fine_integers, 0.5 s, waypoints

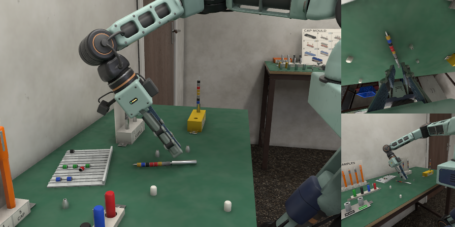R 422 37 51, -55 -16 -82, 27 -96 1, 22. Base. Camera 298 717 340, 18 -94 -29, -98 -18 0
42164,3717,5119,28901,3939,-9034,2225,0,0,0

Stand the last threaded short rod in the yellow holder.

42145,3711,2363,28910,3938,-8990,2129,7,23,-2
